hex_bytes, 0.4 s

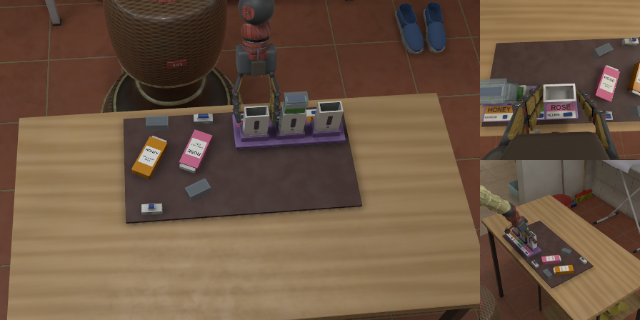R 96 1512 1020, 4 89 -45, -99 -1 -10, 73. Camera 2442, 3 86 51, 100 -4 0

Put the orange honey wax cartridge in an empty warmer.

8D58D84B97E07B7881727
